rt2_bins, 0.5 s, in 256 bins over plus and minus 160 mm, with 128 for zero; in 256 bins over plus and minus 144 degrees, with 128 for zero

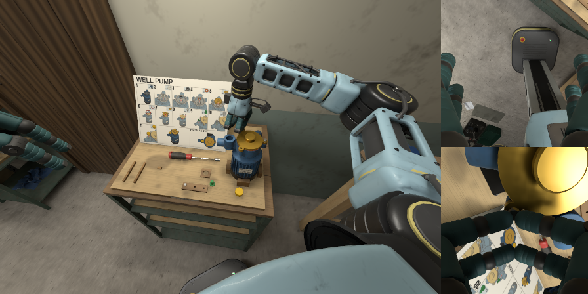R 485 -261 1010, 0 0 -100, -61 79 0, 1, tips 19 -9 109, 19 8 109, -19 7 108, -19 -6 108. L 362 196 1205, 0 0 -100, 0 -100 0, 112, tips 19 66 131, 19 -66 131, -19 -66 131, -19 66 131. Base. Head -24 49. Camera 125 -32 1392, 60 -27 -75, -41 -91 0

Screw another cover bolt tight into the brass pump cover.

0 126 113 128 128 128 75 255 128 130 127 128 125 126 128 125 126 128 131 126 128 128 128 128 128 128 0 128 128 128 128 128 128 128 128 128 128 128 128 128 128 128 128 128
